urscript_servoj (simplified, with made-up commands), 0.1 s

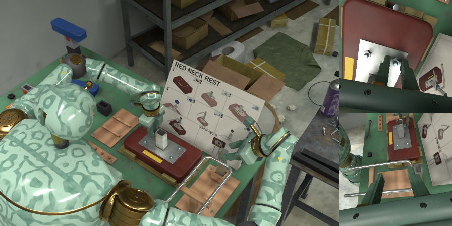R joints 66 63 -41 90 -97 115 -104, 470 -295 261, -7 74 -67, 100 9 -1, 47. L joints 103 15 -117 84 -103 77 138, 513 70 69, 1 -1 -100, 100 7 1, 21. Torso joints 323. Base. Camera -290 -664 1298, 54 44 -72, 61 -79 -2
right: servoj([1.1593, 1.0920, -0.7181, 1.5712, -1.6896, 2.0107, -1.8185])
right: rq_move(147)
left: servoj([1.8010, 0.2690, -2.0362, 1.4631, -1.8009, 1.3455, 2.4020])
left: rq_move(207)
set_torso([0.323])
set_base([0.000, 0.000, 0.0000])

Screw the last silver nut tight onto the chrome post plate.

left: servoj([1.8002, 0.2679, -2.0363, 1.4597, -1.8001, 1.3461, 2.4000])
left: rq_move(255)
set_base([0.000, 0.000, -0.0003])
